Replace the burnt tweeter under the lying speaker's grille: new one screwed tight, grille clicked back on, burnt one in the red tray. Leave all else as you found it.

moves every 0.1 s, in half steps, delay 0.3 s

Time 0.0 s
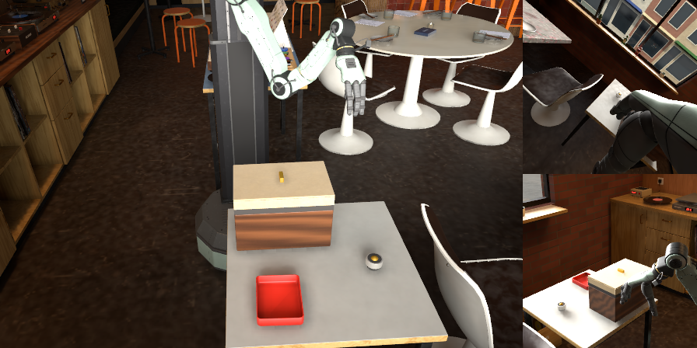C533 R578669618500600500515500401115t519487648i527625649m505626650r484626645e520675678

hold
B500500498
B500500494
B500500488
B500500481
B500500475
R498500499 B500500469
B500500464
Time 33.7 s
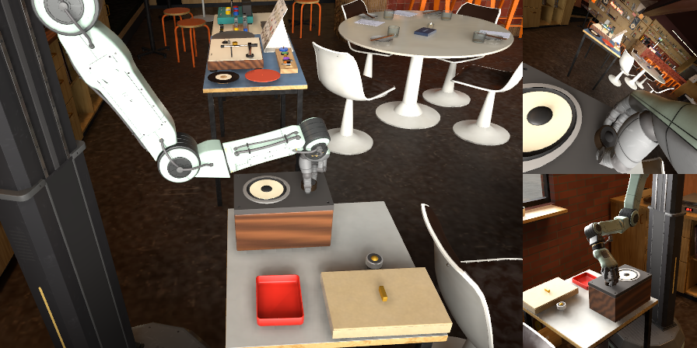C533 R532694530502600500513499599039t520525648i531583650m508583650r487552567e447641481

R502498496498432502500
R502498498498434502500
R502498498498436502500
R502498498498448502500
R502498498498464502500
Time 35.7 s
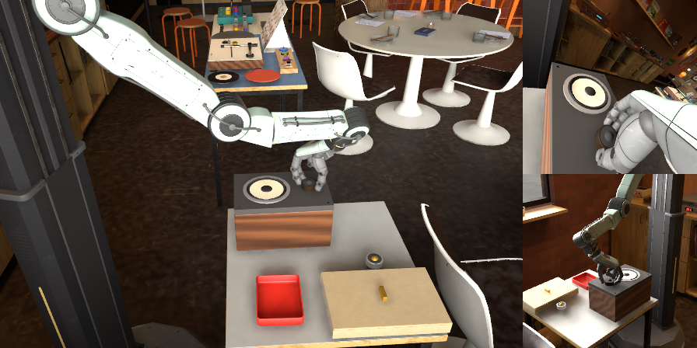C533 R532694530500600500427500568045t520523648i531587650m508586651r487552567e477620491

R498500500500564500500m500501499r500499507
R498500500500566500500m500499500r500499506
R498502500502566500500i500499500r500498505
R500502500502566500500r500499503
R500500500500566500500
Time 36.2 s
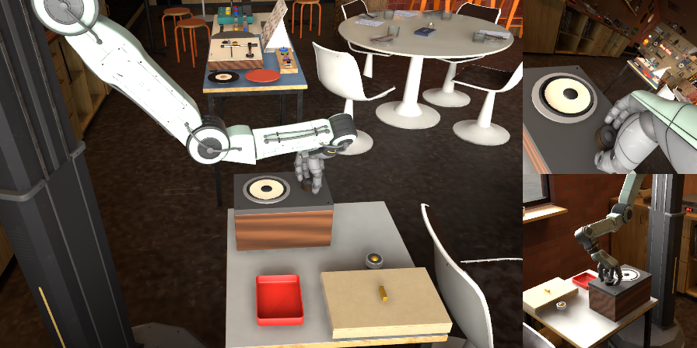C533 R532694530500600500469500595056t520519648i531594650m508594650r487550575e465631485

R500500500500566500500
R498502500500564498500
R498502500500564498500
R500500500500566500500
R500500500500566500500
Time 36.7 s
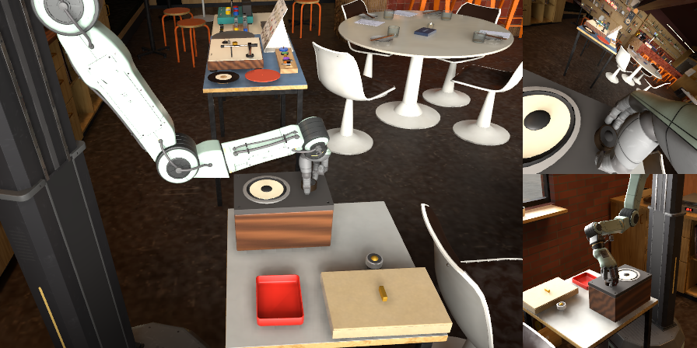C533 R532694529500600500531500595055t520519648i531593650m508594650r487549579e446642480

R500502500500562498500
R498502500500560498500
R500500502498560500500
R500500502498558500500
R500502500500556500500
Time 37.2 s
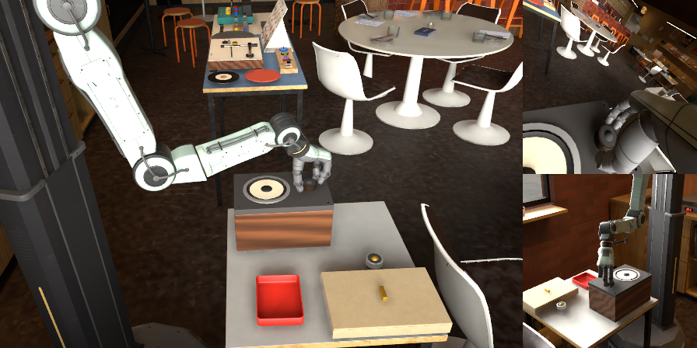C533 R532694529500600501580499560055t520519648i531593650m508594650r487549579e431647480

R500502500500556500500
R500500500498558500500
R500500500498560500500
R500502502500562500500
R500502502500564500500
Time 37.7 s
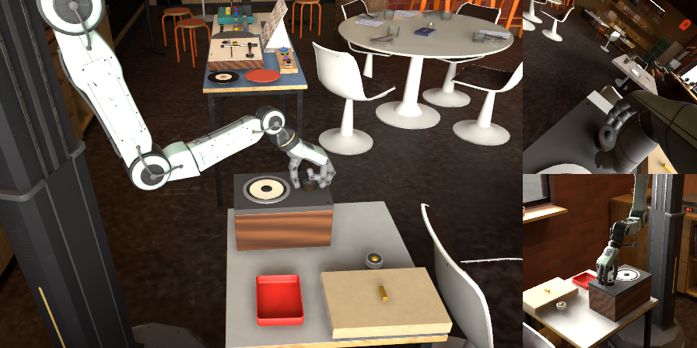C533 R532694529500600501600500509055t520519648i531593650m508594650r487549579e427648482

R500500500498566502500
R500500500498566502500
R500500502500566502500
R500500502500566502500
R500500500500566502500
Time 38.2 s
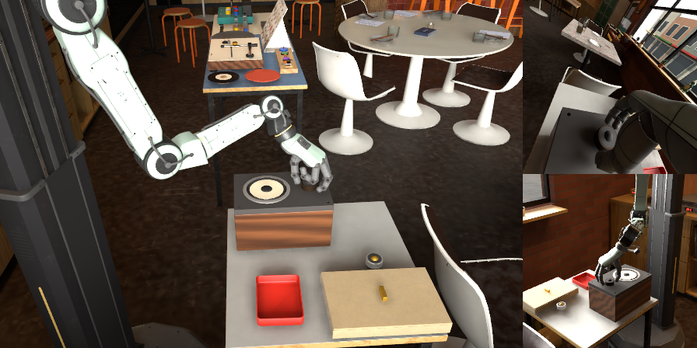C533 R532694529501600500587500451055t520519648i531593650m508594650r487549579e432645490

R500500500498566502500
R500500500498566502500
R500500502500566502500
R500498500500566502500
R500498500500566502500
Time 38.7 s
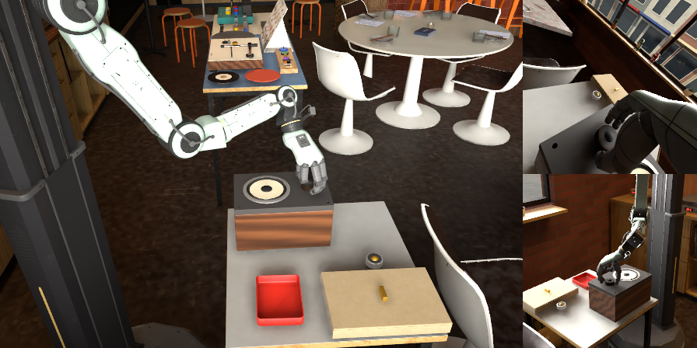C533 R532694529501600500541500409055t520519648i531593650m508594650r487549579e445638502

R500498500500562502500
R500498498500548502500
R500498500502530500500
R500500500502514500500
hold
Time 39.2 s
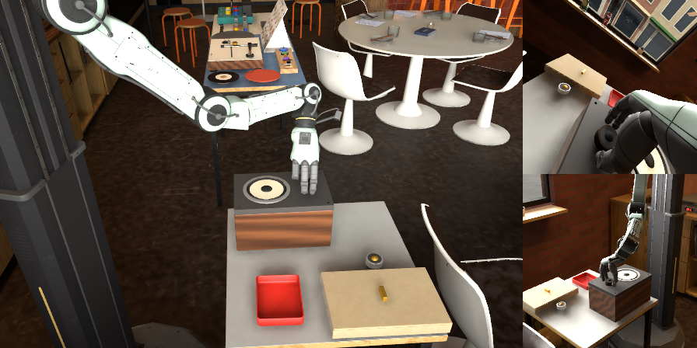C533 R532694530500600500482500402055t520519648i531593650m508594650r487549579e462624512

hold
hold
R500500500500504500500t500502500i500498500m500498500
R500500500500508500500t500505500i500495500m500495500
Ri500495500
Rt500504500i500495500m500495500
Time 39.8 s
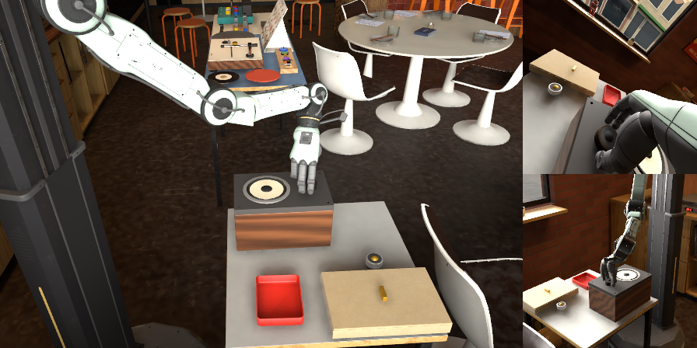C533 R532694530500600500473500404055t520519648i531593650m508594650r487549579e466620513

Rt500504500i500495500m500495500
Rt500499500i500495500m500495500
Ri500498500m500495500
R500500500500498500500t500504499i500498499m500499499
R500500500500486500500t501513498i499495498m500496498r500500497
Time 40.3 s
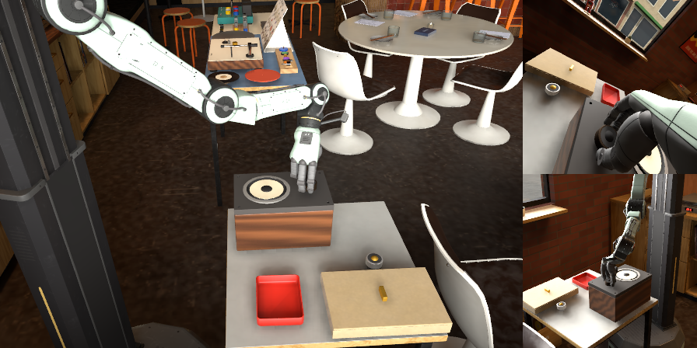C533 R532694530500600500469500405044t520524649i531586650m508587650r487549579e468619513

R500500500500472500500t501519497i499491498m500493497
R500500500500454500500t501519496i499491498m500491497r500500496
R500500500500440500500i499490498r500500497
R500500498500434498500m500490497r500500497
R500500498500434498500r500500497
